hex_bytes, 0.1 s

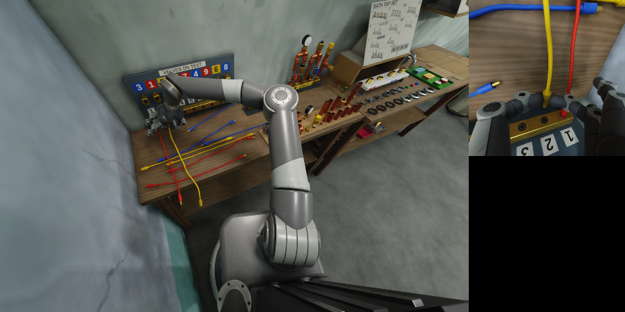R -337 627 597, -40 91 11, -86 -33 -39, 7, tips 0 -17 158, 30 95 176, 0 13 159, -30 95 176. Base. Camera 692, 0 83 56, 100 0 0

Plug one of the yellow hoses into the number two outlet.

800800800800800800FFF800800800800800800800800800800800800800800800
